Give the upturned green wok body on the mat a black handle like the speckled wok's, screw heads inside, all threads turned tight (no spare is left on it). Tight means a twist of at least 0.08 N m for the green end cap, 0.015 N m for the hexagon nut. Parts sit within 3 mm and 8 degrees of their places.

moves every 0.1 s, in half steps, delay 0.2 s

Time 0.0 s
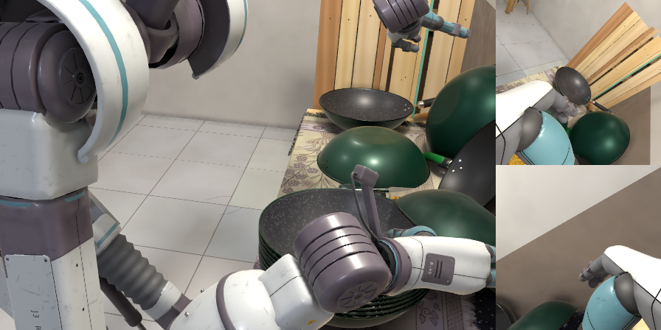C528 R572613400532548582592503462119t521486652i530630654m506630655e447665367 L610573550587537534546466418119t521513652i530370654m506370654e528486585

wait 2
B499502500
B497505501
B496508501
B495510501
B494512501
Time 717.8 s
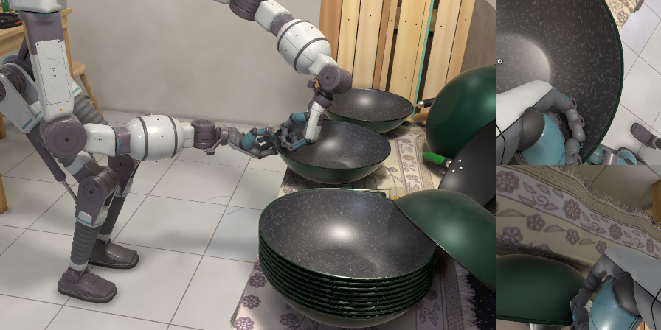C528 R529678640584450478554579528000t524547633i527568635m509556579e372658599 L531679640419548533472418550000t519446632i534436635m509445590e505583717

Lt494506501i504497500
Lt497506501i502496500
L500500500t503507500i497494500
Lt509507500i492494500
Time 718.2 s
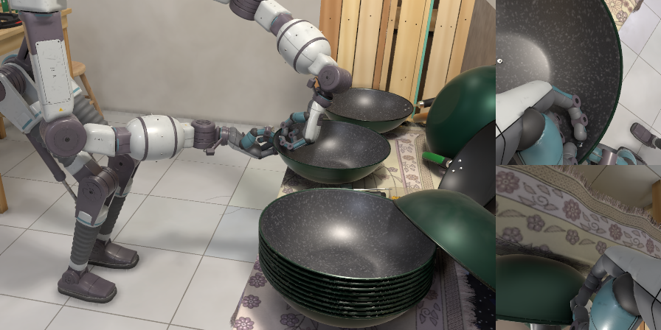C528 R529678640584450478554579528000t524547633i527568635m509556579e372658599 L531678640419548533472418550000t513452633i537432635m509445590e505583717

Lt511506500i491495500
Lt508502500i493499500
Lt504497499i497504499
Lt502493499i500507499
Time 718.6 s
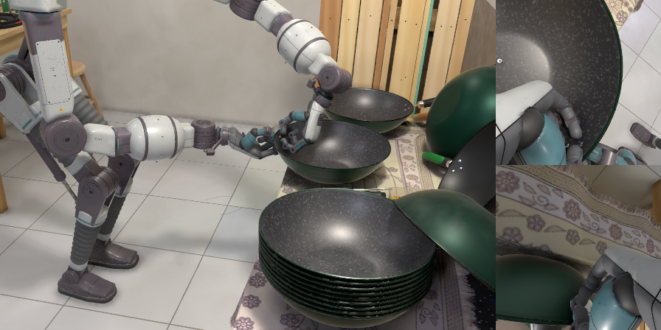C528 R529678640584450478554579528000t524547633i527568635m509556579e372658598 L531678640419548533472418550002t524458633i528427635m509445590e505583717

Lt501492499i501507499
Lt500494499i501505499
Lt499496499
Lt498498499i502504498
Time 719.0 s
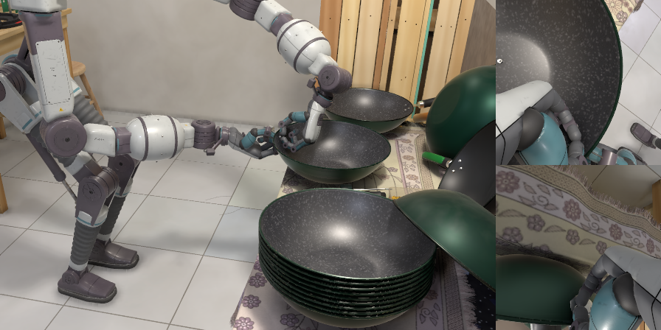C528 R529678640584450478554579528000t524547633i527568635m509556579e372658598 L531678640419548533472418550000t525451632i528432635m509445590e505583717

Lt497498500
Lt496497500i503505499
Lt496497500i503505499
Lt497497500i503506499
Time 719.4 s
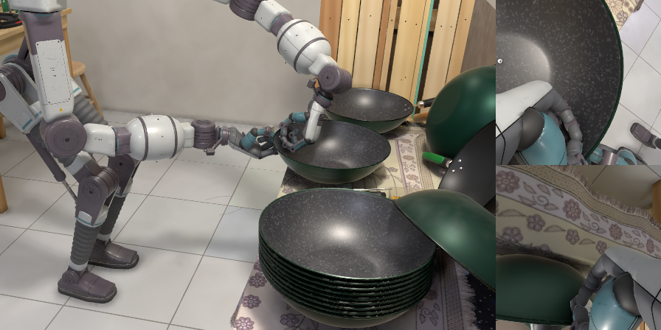C528 R529678640584450478554579528000t524547633i527568635m509556579e372658599 L531678640419548533472418550000t522449632i530433635m509445590e505583717

Lt498497500
L498498500i500505498
Lt495503501i503499500
Lt493506501i504497500
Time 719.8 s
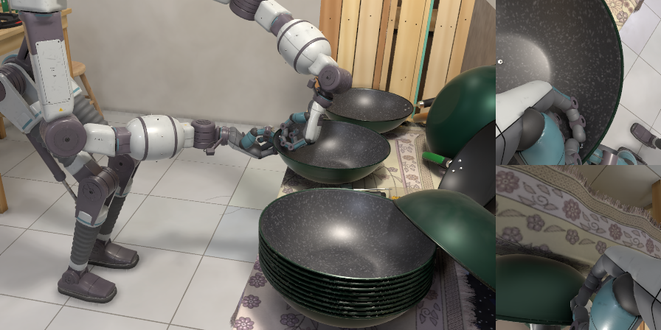C528 R529678640584450478554579528000t524547633i527568635m509556579e371658599 L531678640419548533472418550000t519446632i534436635m509445590e505583717

Lt495506501
L502500500t500507500i499495500
Lt507507500i494494500
Lt510507500i490494500
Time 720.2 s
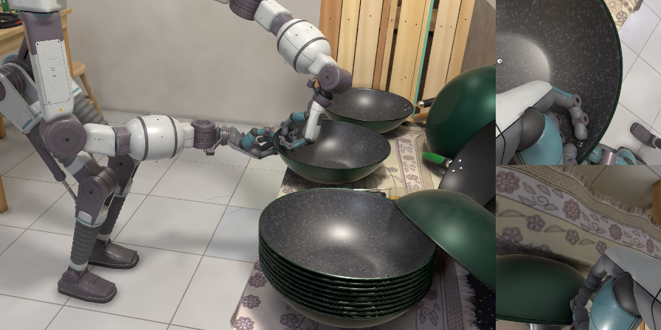C528 R529678640584450478554579528000t524547633i527568635m509556579e372658599 L531678640419548533472418550000t514454633i537431635m509445590e505583717

Lt509503500i492497500
Lt505499499i495502499
Lt503494499i499506499
Lt502492499i501508499
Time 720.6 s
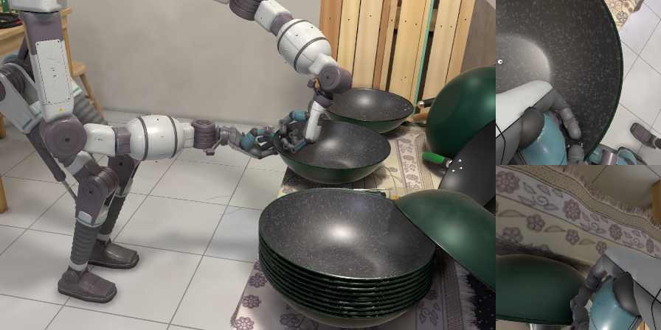C528 R529678640584450478554579528000t524547633i527568635m509556579e372658598 L531678640419548533472418550000t524457632i527428635m509445590e505583717

Lt500493499i501506499
hold
Lt498498499i501502499
Lt498498499i502502499
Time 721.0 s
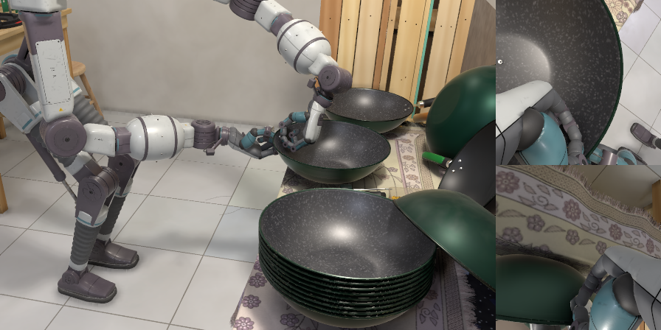C528 R529678640584450478554579528000t524547633i527568635m509556579e372658598 L531678640419548533472418550000t524451632i528434634m509445590e505583717

Lt497497499i503503499
Lt496496500
Lt496496500i502504499
Lt497496500i502504499
hold
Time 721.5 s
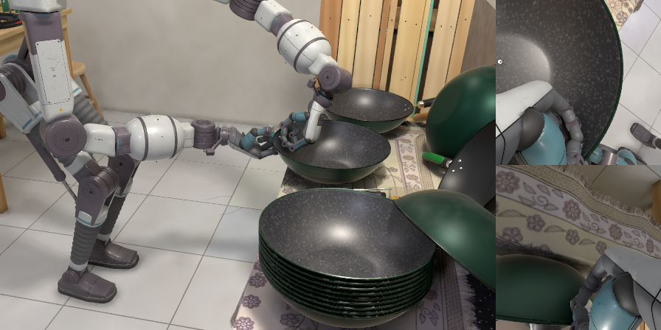C528 R529678640584450478554579528000t524547633i527568635m509556579e372658598 L531678640419548533472418550000t521449632i531435634m509445590e505583717

Lt496501501i503499501
Lt494504501i504496501
Lt494505501i504495501
Lt499506500i502494500
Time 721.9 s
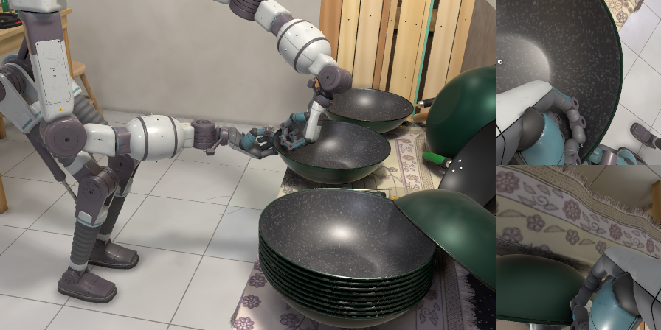C528 R529678640584450478554579528000t524547633i527568635m509556579e372658598 L531678640419548533472418550000t517448632i534437635m509445590e505583717

Lt505507500i497494500
Lt510507500i492494500
Lt510505500i491496500
Lt507501500i494500500
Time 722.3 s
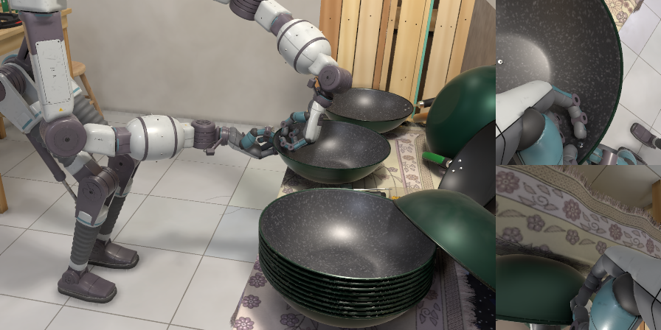C528 R529678640584450478554579528000t524547633i527568635m509556579e372658598 L531678640419548533472418550000t516455633i535429635m509445590e505583717

Lt503496499i497505499
Lt502492499i500508499
Lt500492499i501507499
hold
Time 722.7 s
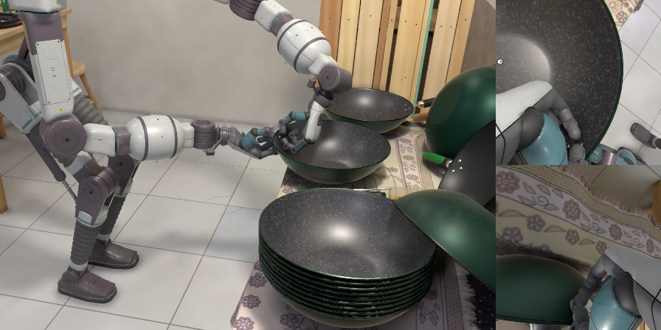C528 R529678640584450478554579528000t524547633i527568635m509556579e372658598 L531678640419548533472418550000t525455632i527431634m509445590e505583717

Lt498497499
Li501502499
Lt497497499i502503499
Lt497497499i503503499
Lt496496499i503504499
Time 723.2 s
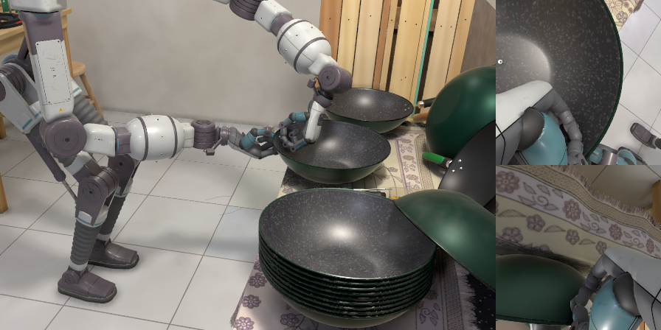C528 R529678640584450478554579528000t524547633i527568635m509556579e372658598 L531678640419548533472418550000t523451632i529434635m509445590e505583717

Lt497496499i502504499
Li501504499
Lt496501501i502499501
Lt495503501i504497501
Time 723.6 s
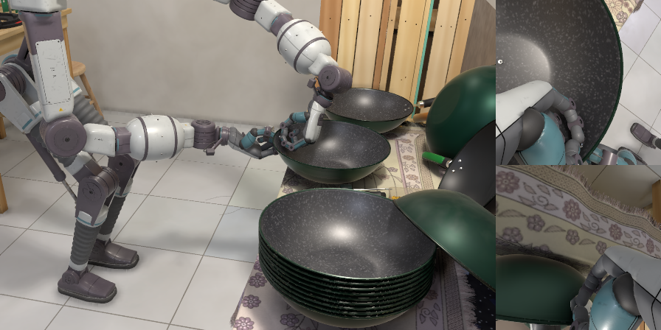C528 R529678640584450478554579528000t524547633i527568635m509556579e372658598 L531678640419548533472418550000t519448632i533437634m509445590e505583717

Lt494504501i505495501
Lt497505501
Lt502506500i499494500
Lt508507500i493494500
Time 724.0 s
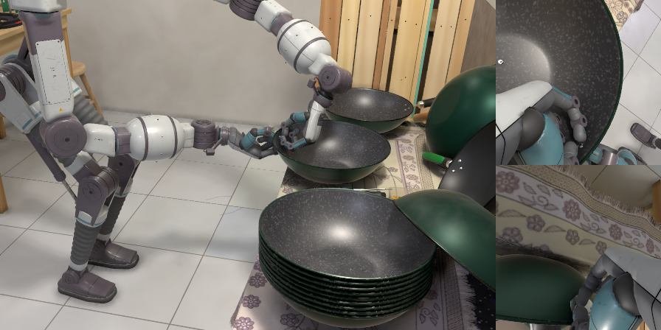C528 R529678640584450478554579528000t524547633i527568635m509556579e372658598 L531678640419548533472418550000t514451633i537434635m509445590e505583717

Lt510506500i490495500
Rt501506497i502493496 Lt508503500i492498500
Lt505498499i496503499
Lt502493499i499506499
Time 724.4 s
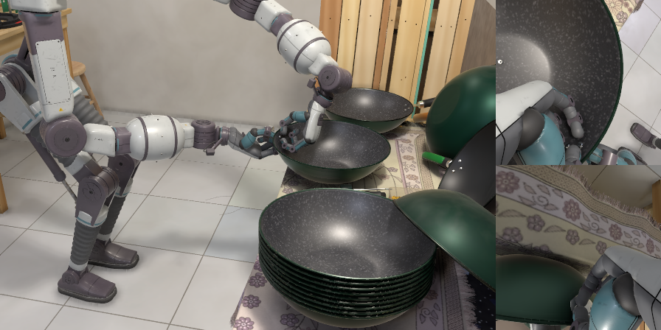C528 R529678640584450478554579528000t524547633i527568635m509556579e372658598 L531678640419548533472418550002t523459633i528427635m509445590e505583717

Lt502492499i501508499
Lt500494499i501506499
Lt499497499
Lt497498499i501503498
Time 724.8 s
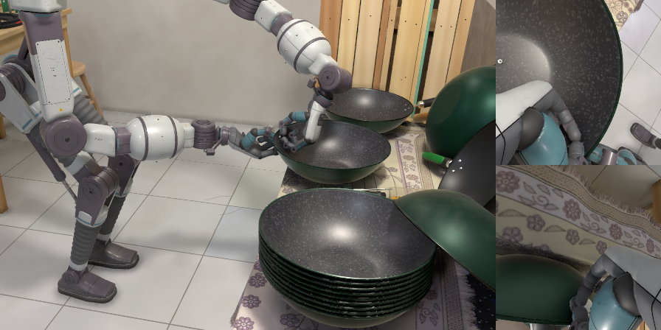C528 R529678640584450478554579528000t525547633i528568635m509556579e372658598 L531678640419548533472418550000t526451632i528433635m509445590e505583717

Lt497498500i502503499
Lt496497500i503503499
Lt496496500
Lt497496499i503504499
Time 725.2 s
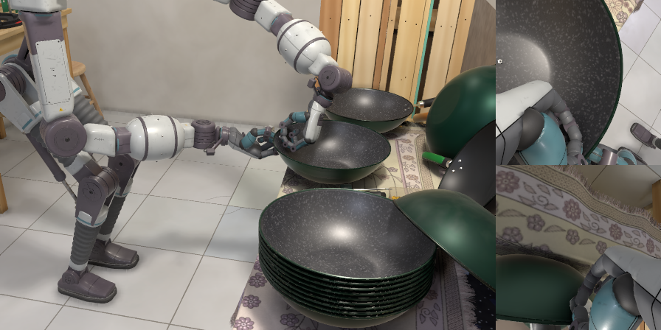C528 R529678640584450478554579528000t525547633i528568635m509556579e372658598 L531678640419548533472418550000t522450632i530435635m509445590e505583717

Lt498496499
Li501504499
Lt496502501i503498501
Lt494504501i505495501
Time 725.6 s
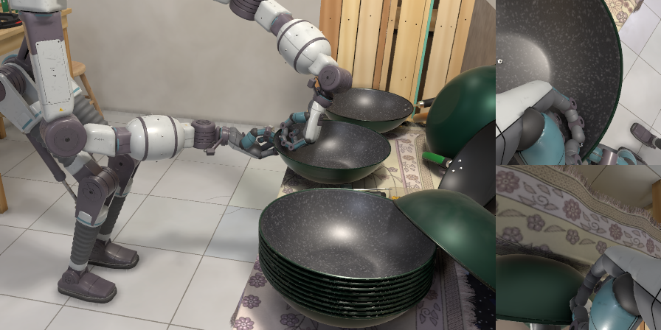C528 R529678640584450478554579528000t525547633i528568635m509556579e372658598 L531678640419548533472418550000t519448632i533437634m509445590e505583717

Lt494505501
Lt499506501i501494501
Lt505507500i495494500
Lt510507500i491494500
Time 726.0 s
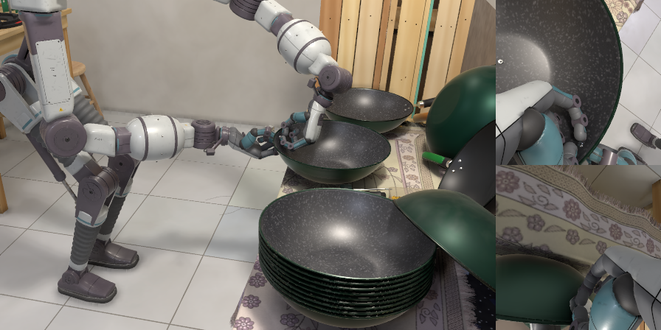C528 R529678640584450478554579528000t525547633i528568635m509556579e372658598 L531678640419548533472418550000t513451633i538433635m509445590e505583717

Lt510504500i491497500
Lt506500500i494501500
Lt503495499i498505499
Lt502492499i501507499
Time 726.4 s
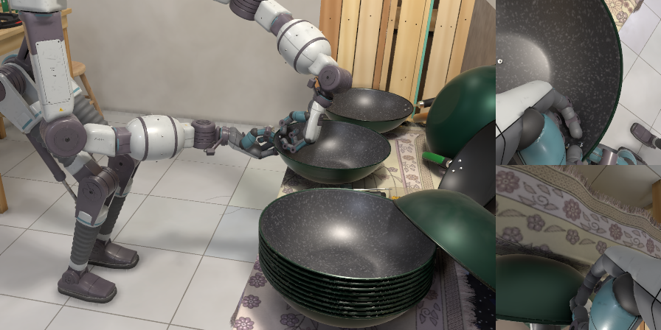C528 R529678640584450478554579528000t525547633i528568635m509556579e372658598 L531678640419548533472418550002t523458633i528427635m509445590e505583717

Lt500493499i501507499
hold
Lt498498499i501502499
Lt498497499i502502499
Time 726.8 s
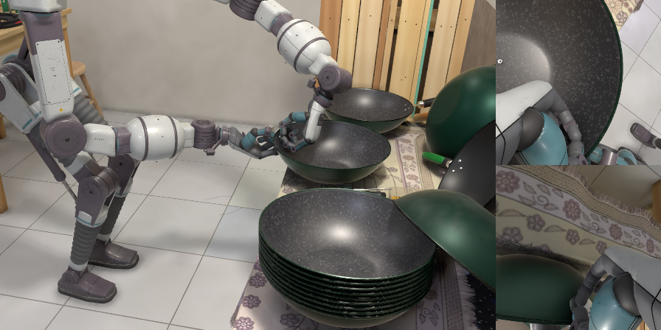C528 R529678640584450478554579528000t525547633i528568635m509556579e372658598 L531678640419548533472418550000t525451632i528434634m509445590e505583717

Lt497497499i503503499
Lt497496499
Lt496496499i502504499
Lt497496499i502504499
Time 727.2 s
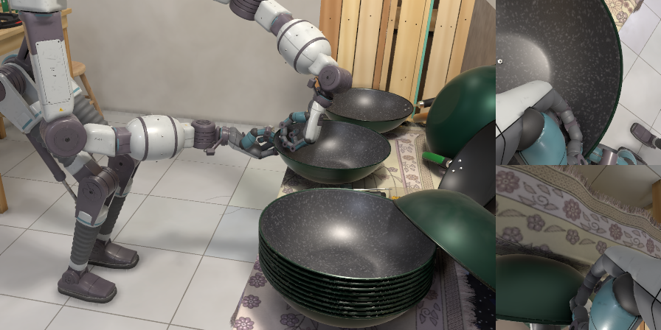C528 R529678640584450478554579528000t525547633i528568635m509556579e372658598 L531678640419548533472418550000t522450632i530435635m509445590e505583717

Lt498496500
Lt497501501i503499501
Lt494504501i504496501
Lt494505501i504495501
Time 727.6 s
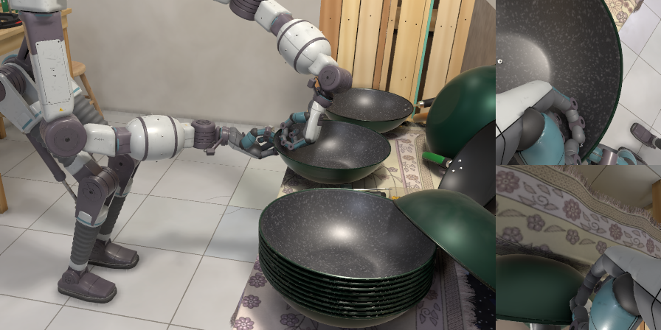C528 R529678640584450478554579528000t525547633i528568635m509556579e372658598 L531678640419548533472418550000t518447632i534437634m509445590e505583717

Lt497506501i502495501
L498500500t504506500i498494501
Lt509507500i493494500
Lt511505500i491495500
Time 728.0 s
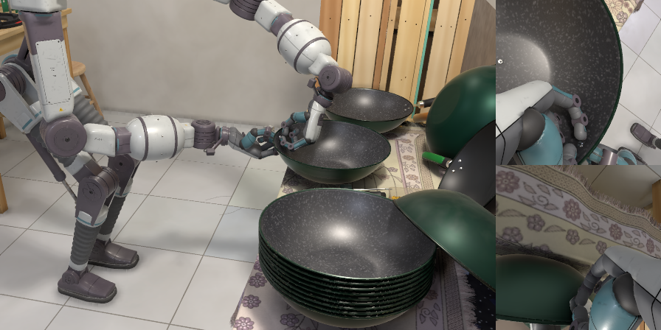C528 R529678640584450478554579528000t525547633i528568635m509556579e372658598 L531678640419548533472418550000t513453633i537432635m509445590e505583717

Lt507502500i493499500
Lt504497499i497503499
Lt502493499i500507499
Lt502492498i501507498
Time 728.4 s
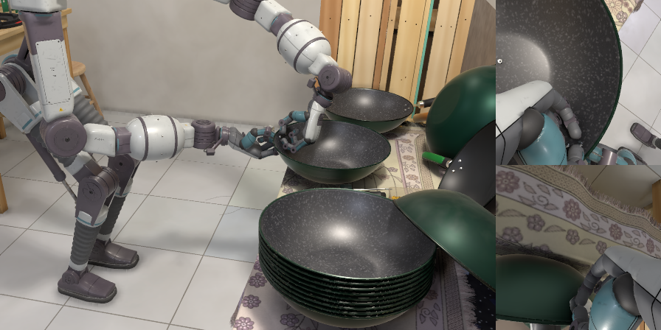C528 R529678640584450478554579528000t525547633i528568635m509556579e372658598 L531678640419548533472418550000t524458633i527428635m509445590e505583717

Lt500494499
Lt499497499
Lt497498500i501504499
Lt496498500i502504499
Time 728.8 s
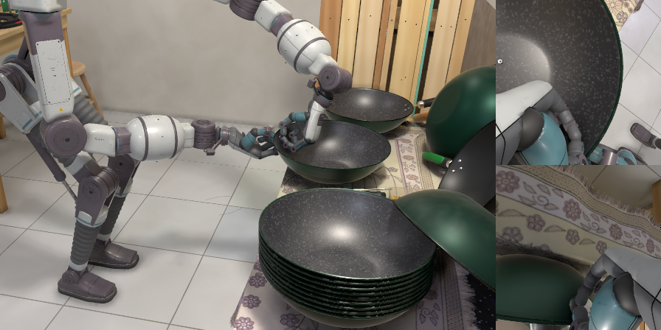C528 R529678640584450478554579528000t525547633i528568635m509556579e372658598 L531678640419548533472418550000t525450631i528432635m509445590e505583717

Lt496498500i503505499
Lt497497500i504506499
Lt498497500i503506498
Lt498497500i501506498
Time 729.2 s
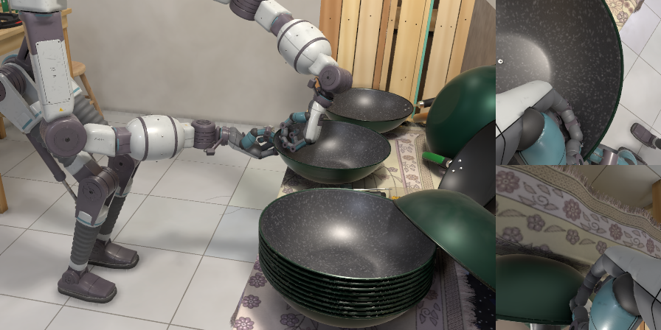C528 R529678640584450478554579528000t525546633i528568635m509556579e372658598 L531678640419548533472418550000t521449632i531433636m509445590e505583717

Lt498497500
Lt495503501i503499500
Lt493506501i504497500
Lt495507501i504496500
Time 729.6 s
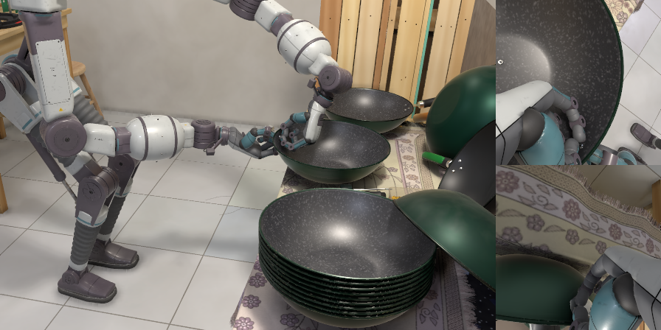C528 R529678640584450478554579528000t525546633i528568635m509556579e371658599 L531678640419548533472418550000t518446632i534436635m509445590e505583717

L502500500t500507500i499495500
L502500500t507507500i494494500
Lt511506500i491495500
Lt509503500i492497500
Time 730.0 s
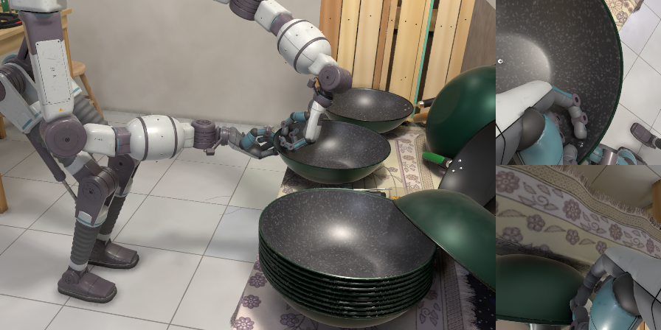C528 R529678640584450478554579528000t525546633i528568635m509556579e372658598 L531678640419548533472418550000t517456633i533429635m509445590e505583717

Lt505499499i495502499
Lt503494499i499506499
Lt502492499i501508499
Lt500493499i501506499
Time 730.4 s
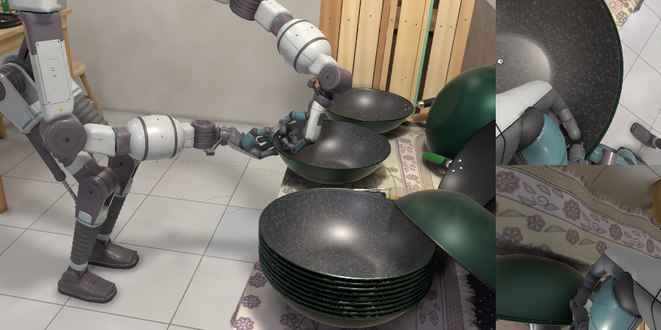C528 R529678640584450478554579528000t525546633i528568635m509556579e372658598 L531678640419548533472418550000t525455632i528431635m509445590e505583717

hold
Lt498498499i501502499
Lt497498499i502502499
Lt497497499i503503499
Lt496496500i503504499
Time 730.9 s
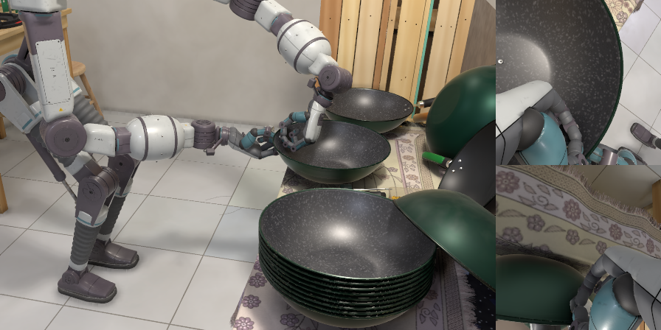C528 R529678640584450478554579528000t525547633i528568635m509556579e372658598 L531678640419548533472418550000t524451632i529434634m509445590e505583717

hold
Lt497496500i501504499
Li501504499
Lt496501501i503499501
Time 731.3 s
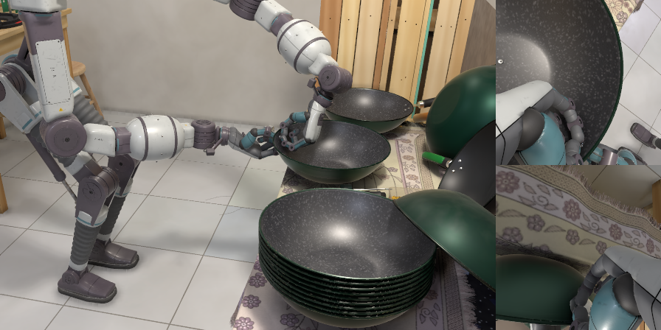C528 R529678640584450478554579528000t525546633i528568635m509556579e372658598 L531678640419548533472418550000t520449632i532436634m509445590e505583717

Lt494504501i505496501
Lt494505501i504495501
Lt498506500i501494500
Lt504507500i496494500
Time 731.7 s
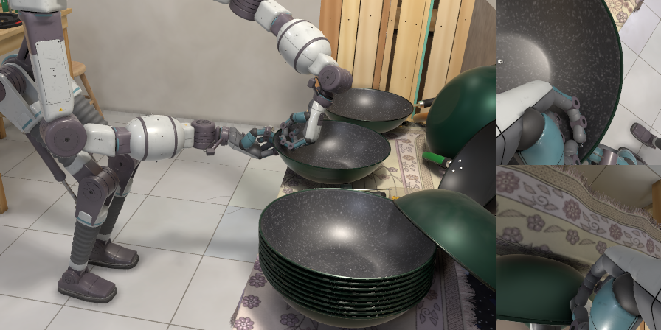C528 R529678640584450478554579528000t525546633i528568635m509556579e372658598 L531678640419548533472418550000t515450633i536435635m509445590e505583717

Lt510507500i492494500
Rt501506498i500493496 Lt510505500i491496500
Lt507500500i494500500
Lt504495499i498504499
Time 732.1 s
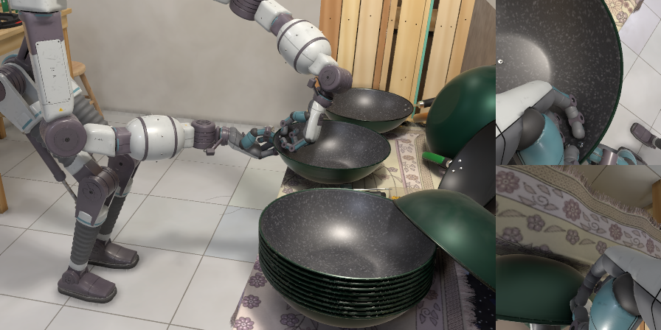C528 R529678640584450478554579528000t525546633i528568635m509556579e372658598 L531678640419548533472418550001t520458633i531428635m509445590e505583717

Lt502492498i500507499
Lt500493498i501507498
hold
Lt498497500
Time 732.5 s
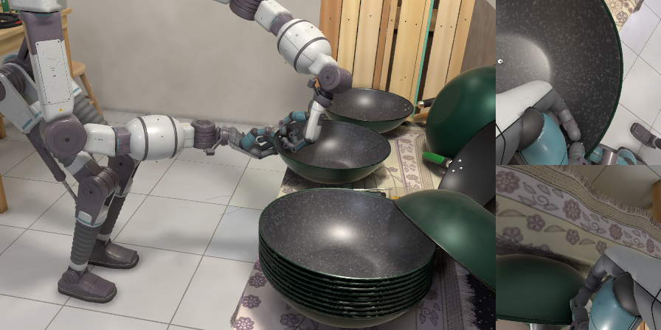C528 R529678640584450478554579528000t525546633i527568635m509556579e372658598 L531678640419548533472418550000t525453632i528432634m509445590e505583717

Lt498498500i502502500
Lt497497500i502503500
Lt497497499i503503499
Lt497496499i503504499
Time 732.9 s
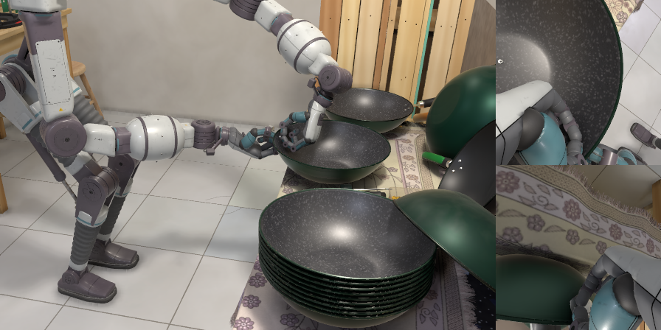C528 R529678640584450478554579528000t525546633i527568635m509556579e372658598 L531678640419548533472418550000t523451632i530434635m509445590e505583717

Lt497496499
Lt498496499i501504499
Lt496501501i502499501
Lt495503501i504497501
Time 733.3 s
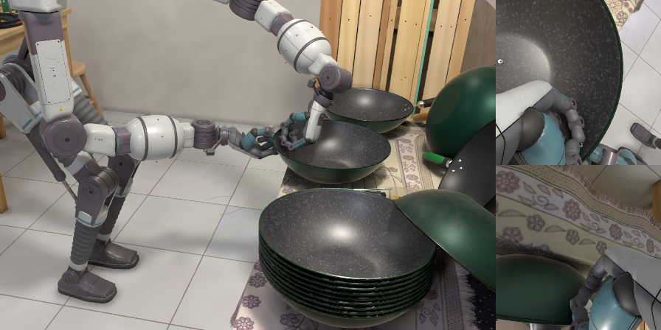C528 R529678640584450478554579528000t525546633i527568635m509556579e372658598 L531678640419548533472418550000t519447632i533437634m509445590e505583717

Lt494504501i505495501
Lt497505501i503495501
Lt502506500i499494500
Lt508507500i493494500
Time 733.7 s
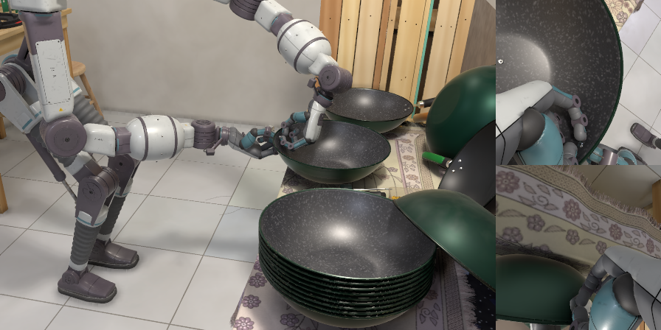C528 R529678640584450478554579528000t525546633i527568635m509556579e372658598 L531678640419548533472418550000t513452633i538432635m509445590e505583717

Lt510506500i490495500
Lt508503500i492498500
Lt505498499i496503499
Lt503493499i500507499
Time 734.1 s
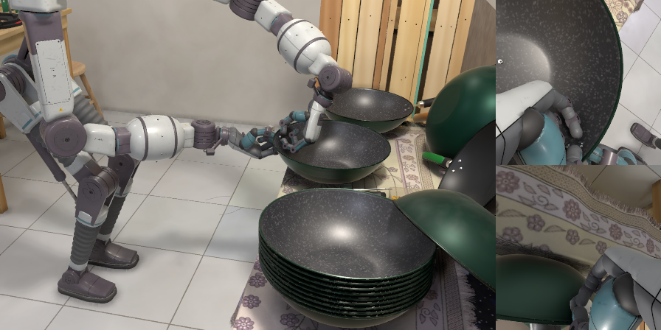C528 R529678640584450478554579528000t525546633i527568635m509556579e372658598 L531678640419548533472418550002t524458633i527427635m509445590e505583717

Lt502492499i501508499
Lt500494499i501506499
hold
Lt498498499
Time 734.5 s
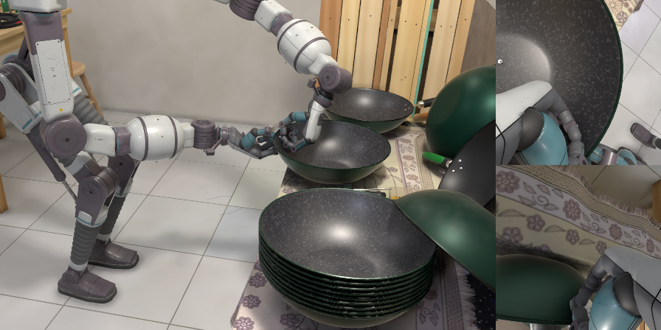C528 R529678640584450478554579528000t525546633i527568635m509556579e372658598 L531678640419548533472418550000t525451632i528434634m509445590e505583717

hold
Li501502499
Lt498498499
hold
Li501502499
Lt499498500
Lt498504501i501496501
Lt497507501i502494501
Lt498507501i502494501
